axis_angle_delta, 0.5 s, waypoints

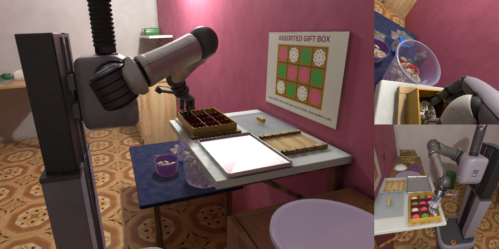R 338 254 33, 0 -1 -100, 66 75 0, 13, tips 13 21 105, 13 58 106, 6 36 62, -8 34 56. Base. Camera 102 -879 382, 20 93 -32, 97 -22 -4

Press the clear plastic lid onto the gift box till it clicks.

position: 0.0 0.0 2.4; gripper: 1.4; thumb: 0.0 0.0 0.0; index: 0.0 0.0 0.0; middle: 0.0 0.1 0.0; ring: 0.0 0.0 0.0
base: 0.0 0.0 0.0
